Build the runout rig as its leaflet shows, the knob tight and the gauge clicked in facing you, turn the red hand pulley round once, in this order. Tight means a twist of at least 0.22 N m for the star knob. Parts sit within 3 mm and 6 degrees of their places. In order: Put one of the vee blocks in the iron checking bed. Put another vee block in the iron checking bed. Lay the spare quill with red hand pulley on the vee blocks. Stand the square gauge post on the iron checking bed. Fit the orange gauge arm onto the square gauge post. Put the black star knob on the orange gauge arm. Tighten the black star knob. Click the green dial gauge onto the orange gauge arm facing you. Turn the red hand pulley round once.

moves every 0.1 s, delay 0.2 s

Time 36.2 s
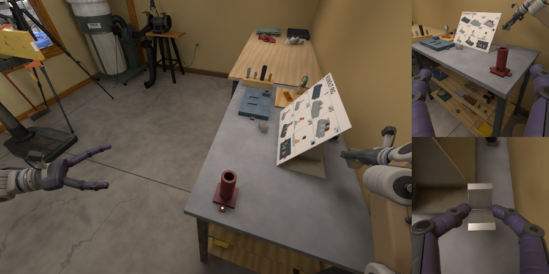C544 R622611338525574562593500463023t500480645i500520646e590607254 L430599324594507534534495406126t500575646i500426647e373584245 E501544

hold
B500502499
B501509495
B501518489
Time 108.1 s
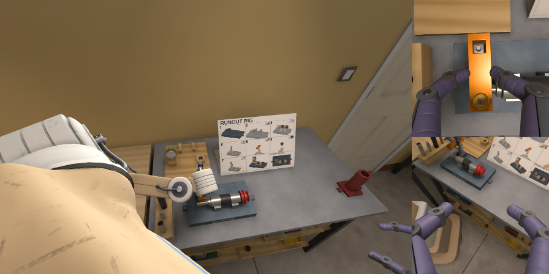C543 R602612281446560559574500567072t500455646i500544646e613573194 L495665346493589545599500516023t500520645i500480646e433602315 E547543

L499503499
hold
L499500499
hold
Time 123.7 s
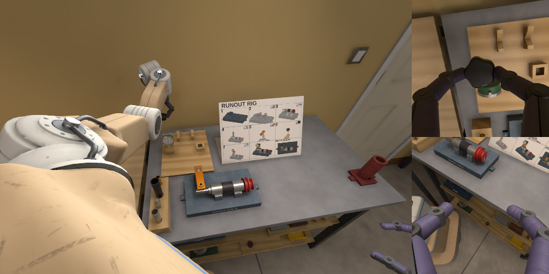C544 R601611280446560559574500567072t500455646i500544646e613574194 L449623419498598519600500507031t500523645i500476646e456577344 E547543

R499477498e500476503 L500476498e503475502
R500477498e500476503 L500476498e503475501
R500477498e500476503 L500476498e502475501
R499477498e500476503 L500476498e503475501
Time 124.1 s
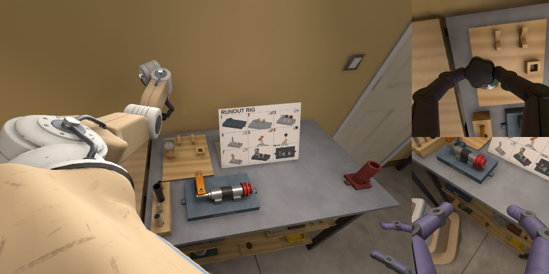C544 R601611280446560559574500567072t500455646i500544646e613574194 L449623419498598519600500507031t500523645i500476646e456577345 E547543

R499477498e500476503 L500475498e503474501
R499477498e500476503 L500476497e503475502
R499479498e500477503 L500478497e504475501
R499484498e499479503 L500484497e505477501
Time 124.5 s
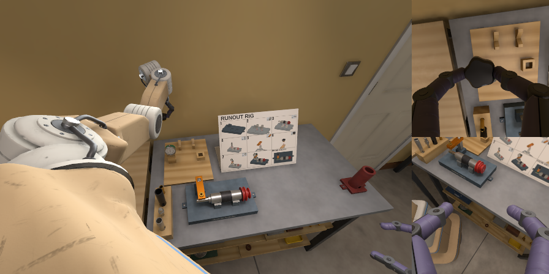C544 R602611280446560559574500567072t500455646i500544646e613574194 L449623419498598519600500507031t500523645i500476646e456577345 E547543

R499492498 L500491498e505485501
Le503493501
hold
hold
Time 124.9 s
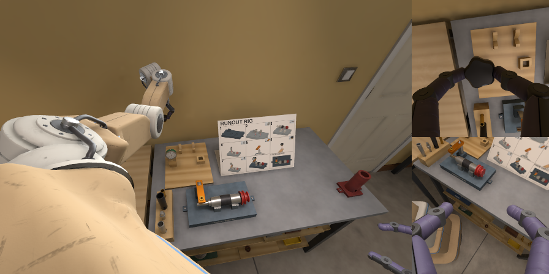C543 R601613281446560559574500567072t500455646i500544646e613573194 L449625419498598519600500507031t500523645i500476646e457575345 E547543

L499497497
hold
L503499492
L509503484
L517509473
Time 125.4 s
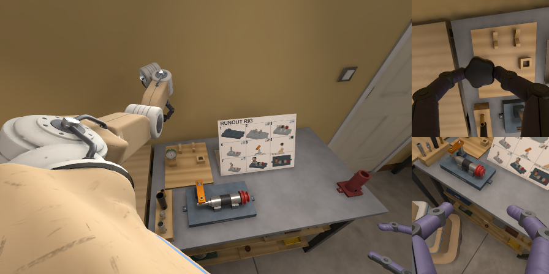C544 R601613281446560559574500567072t500455646i500544646e613573194 L449625419498598519600500507031t500523645i500476646e457575345 E547543

L524513464
L527515458500501500500
L528516456e485530474
R499498498 L529517455e486527473
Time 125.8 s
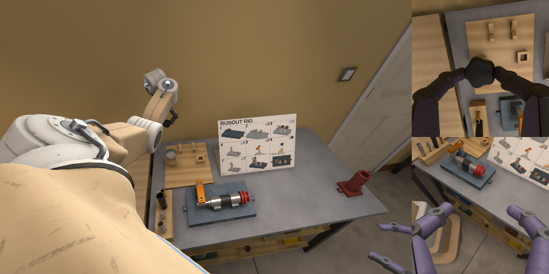C544 R601613280446560559574500567072t500455646i500544646e613573193 L455629410498598520600501507031t500523645i500476646e455585339 E547543

L530517455e489525472
L529517455e491521475
L530517455e492516478
L529516456
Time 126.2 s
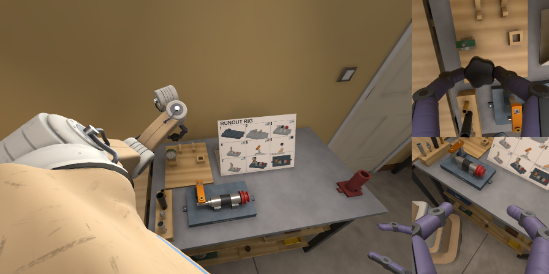C543 R601613281446560559574500567072t500455646i500544646e613573194 L467636393498598520600501506031t500523645i500476646e448597327 E547543

L529516456
L529516457499501499500
L529517457
L528517457
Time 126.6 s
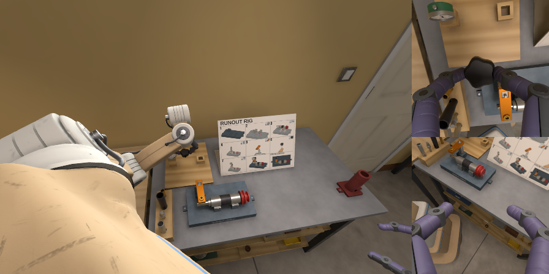C543 R601613281446560559574500567072t500455646i500544646e613573194 L479644376498598520600501506031t500523645i500476646e443602319 E547543

L526518460
L520519469
L511521482
L503516493
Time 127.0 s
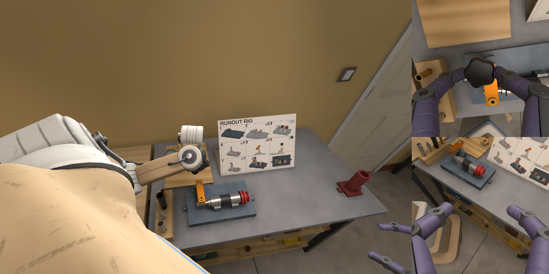C543 R601613281446560559574500567072t500455646i500544646e613573194 L490651359498598519600501506031t500523645i500476646e443605314 E547543

L500508497
hold
hold
hold
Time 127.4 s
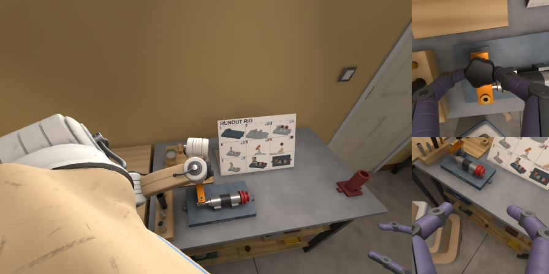C543 R601613281446560559574500567072t500455646i500544646e613573194 L493658354498598519600500506031t500523645i500476646e446608309 E547543

hold
hold
L499498500
hold
L499499500
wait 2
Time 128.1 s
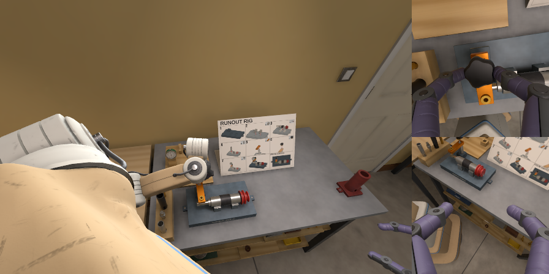C543 R601613281446560559574500567072t500455646i500544646e613573194 L493658354499598519600500506031t500523645i500476646e446608309 E547543

L500502500500498501500
L500507500500497501500
L500509500
L499508499
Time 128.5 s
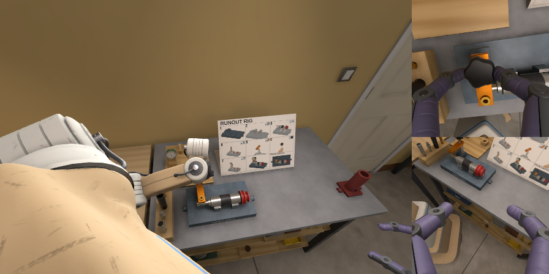C543 R601613281446560559574500567072t500455646i500544646e613573194 L494659355498598519600501506031t500523645i500476646e446608309 E547543

L499506499500503500500
L499503499500507500500
L499501498500512500500
L499501499500514500500t500473488i500540479
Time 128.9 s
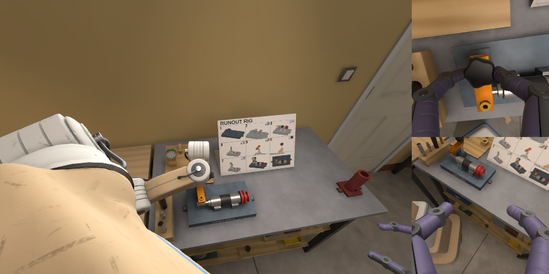C543 R601613281446560559574500567072t500455646i500544646e613573194 L494663355498598519600501506031t500523645i500475646e449610305 E547543

L499501499500514500500
L499501499500513500500
L499501499500508500500
hold
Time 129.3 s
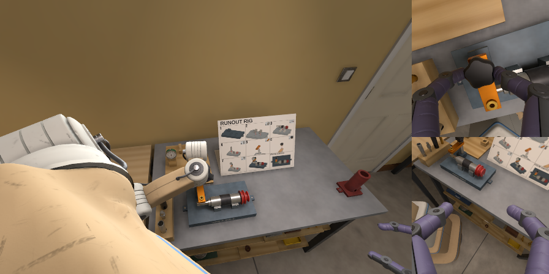C543 R602613281446560559574500567072t500455646i500544646e613573195 L494663355501598519599501488031t500523645i500476646e450611302 E547543

hold
Lt500479492i500532486
Lt500493498i500512497
Lt500501500i500499500
Lt500503500i500497500
Lt500505500i500496500
Lt500510500i500492500
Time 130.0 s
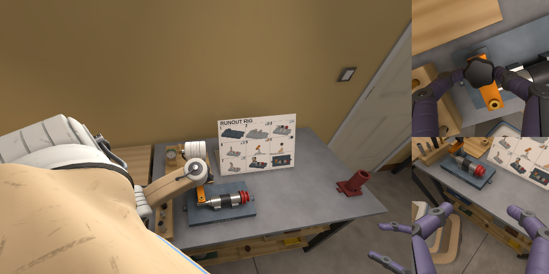C543 R602613281446560559574500567072t500455646i500544646e613573195 L494663355502598519599501483035t500525645i500473646e450612300 E547543

Lt500509501
Lt500505501
Li500498501
hold
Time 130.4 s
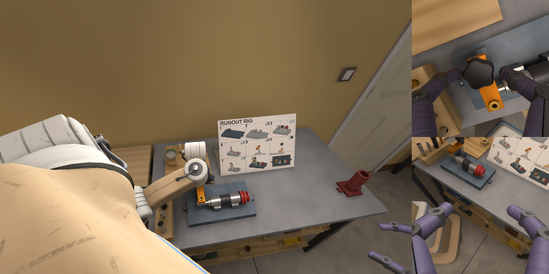C543 R601613281446560559574500567072t500455646i500544646e613573194 L494663355502598519599501483051t500534646i500466646e451612300 E547543

L499499499
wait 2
L499490499499499500500
L500481499499497500500
L500473500497490499500
L499472500495482499500
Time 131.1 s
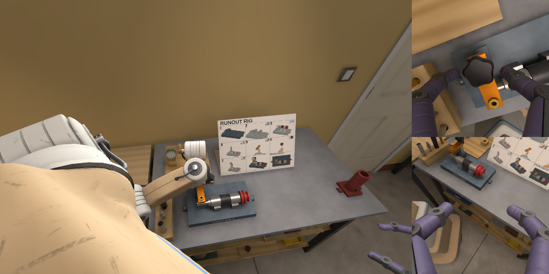C543 R601613281446560559574500567072t500455646i500544646e612573194 L493661355502598518599501484053t500535646i500465647e450612301 E547543

L499479501493475498500
L499490501492471498500
L500501500491470498500e516500505
L500507500492472499500
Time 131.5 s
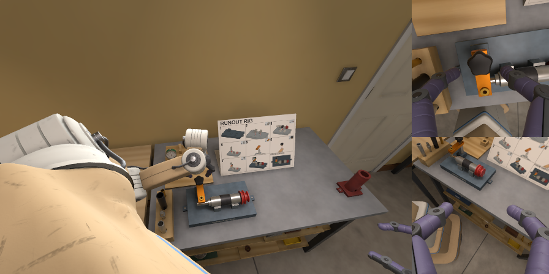C543 R602613281446560559574500567072t500455646i500544646e613573194 L494653355500599513600500505053t500535646i500465647e446607312 E547543

L500515500494479499500e519505491
L499518500497486499500
L499514499
L499504499500498500500
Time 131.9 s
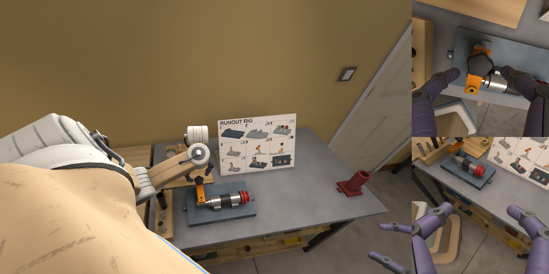C543 R601612281446560559574500567072t500455646i500544646e613573194 L494657355499600501590500544053t500535646i500465647e451607312 E547543

hold
hold
L499503500
L498507499500497500500
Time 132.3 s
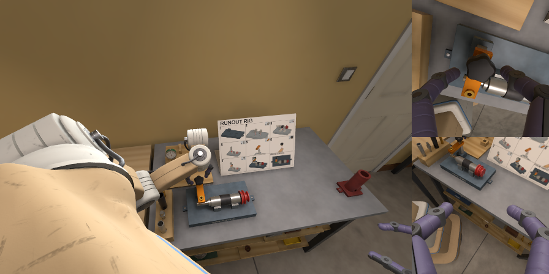C543 R601613281446560559574500567072t500455646i500544646e613573194 L493660355499600500588501548053t500535646i500465647e454608310 E547543

L499506499500484500500
L499502499501470500500e504500500
L499499499501462500500e503500499
L499498498500462500500t500495500i500505500
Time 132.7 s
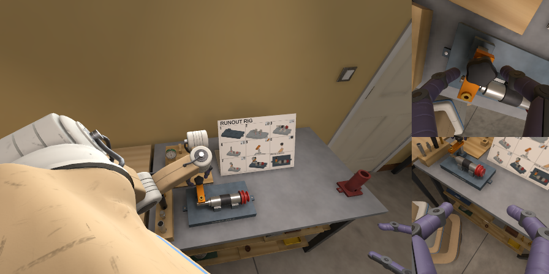C543 R601613281446560559574500567072t500455646i500544646e613573194 L493662355499600500580500560053t500535646i500465647e455609309 E547543

L499498499500476500500
L499499500500490500500t500495500i500506500
Lt500495500i500506500
Lt500495500i500506500
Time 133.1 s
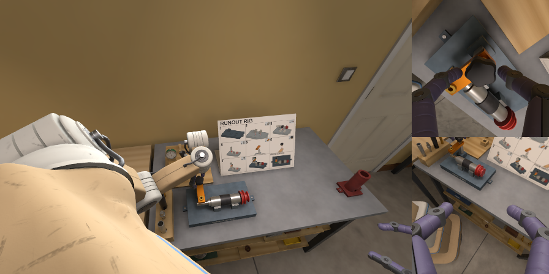C543 R601613281446560559574500567072t500455646i500544646e613573194 L493662355499600500548500588045t500530646i500469647e455609309 E547543

Lt500495500i500506500
Lt500495500i500506500
L499498499t500496499i500506498
Lt500490496i500516494
Lt500483494i500525490
Lt500482494i500526490
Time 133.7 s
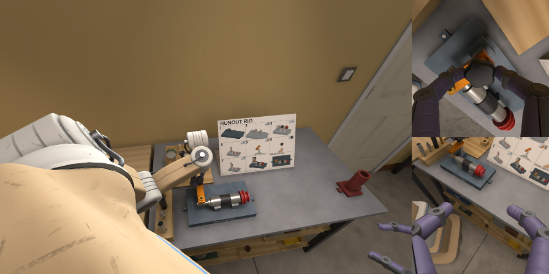C543 R601613281446560559574500567072t500455646i500544646e612573194 L493662355499600500548500588034t500525646i500475647e455609309 E547543

Lt500482494i500526490
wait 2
L499498499500523500500
L499498499500547500500
L500498498500559500500
L499498499500560500500
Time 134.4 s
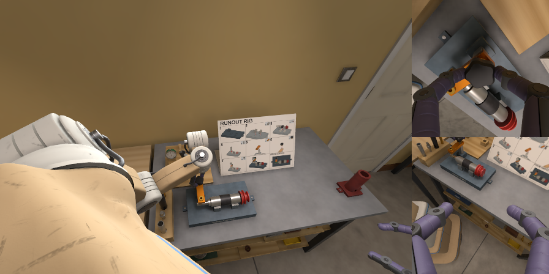C543 R601613281446560559574500567072t500455646i500544646e612573194 L493662355499600500557500582032t500524646i500476646e455609308 E547543

L499498499500560500500
L499498499500559499500
L500498499500559499500
L499498499500560500500
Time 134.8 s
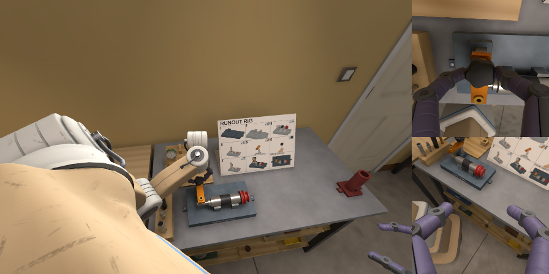C543 R601613281446560559574500567072t500455646i500544646e612573194 L493663355499600500599501513032t500524646i500476646e456611304 E547543

L499498499500559500500
L499498499500560500500
L500498499500559500500
L500498500500560500500
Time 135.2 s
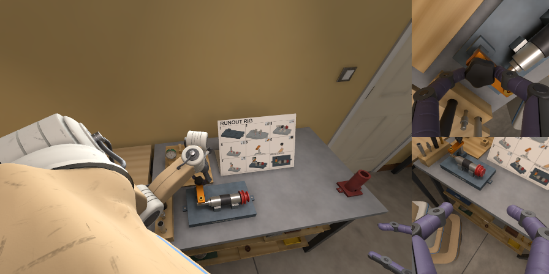C543 R601613281446560559574500567072t500455646i500544646e612573194 L493663355500600500576500434032t500524646i500476646e457612300 E547543

L499498500500560500500
L499498499500560500500
L499498499500559500500
L499498499499559500500
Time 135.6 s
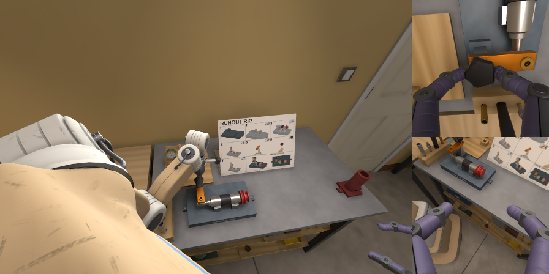C543 R601613281446560559574500567072t500455646i500544646e612573194 L493663355499600500501500400032t500524646i500476646e459612297 E547543

L500498499499559500500
L500498499500560500500
L499498499500559500500
L499498499500559500500
